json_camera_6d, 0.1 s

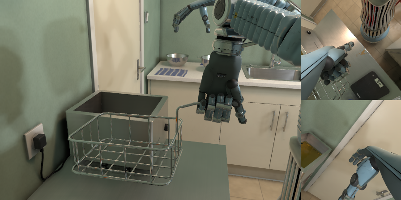R 175 -299 1109, 0 94 34, -98 -8 21, 108, tips 16 23 126, 25 155 127, 7 155 127, -11 156 122, -28 156 103. L 154 59 574, -24 83 -51, -7 -54 -84, 0, tips 67 -134 68, 23 -65 59, 6 -68 57, -13 -69 61, -30 -72 76. Camera 557, 1 -94 -34
{"right": {"position": [0.175, -0.299, 1.109], "rotation": [-0.221, 0.332, -0.917, -0.975, -0.079, 0.206], "gripper": 0.108, "thumb": [0.016, 0.023, 0.126], "index": [0.025, 0.155, 0.127], "middle": [0.007, 0.155, 0.127], "ring": [-0.011, 0.156, 0.122], "little": [-0.028, 0.156, 0.103]}, "left": {"position": [0.154, 0.059, 0.574], "rotation": [0.968, 0.166, -0.188, -0.071, -0.540, -0.839], "gripper": 0.000, "thumb": [0.067, -0.134, 0.068], "index": [0.023, -0.065, 0.059], "middle": [0.006, -0.068, 0.057], "ring": [-0.013, -0.069, 0.061], "little": [-0.030, -0.072, 0.076]}}

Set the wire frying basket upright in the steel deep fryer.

{"right": {"position": [0.175, -0.299, 1.110], "rotation": [-0.221, 0.331, -0.917, -0.975, -0.079, 0.206], "gripper": 0.108, "thumb": [0.016, 0.023, 0.126], "index": [0.025, 0.155, 0.127], "middle": [0.007, 0.155, 0.127], "ring": [-0.011, 0.156, 0.122], "little": [-0.028, 0.156, 0.103]}, "left": {"position": [0.154, 0.020, 0.560], "rotation": [0.967, 0.185, -0.177, -0.051, -0.538, -0.841], "gripper": 0.000, "thumb": [0.066, -0.134, 0.068], "index": [0.024, -0.067, 0.058], "middle": [0.006, -0.069, 0.055], "ring": [-0.013, -0.070, 0.060], "little": [-0.030, -0.071, 0.075]}}
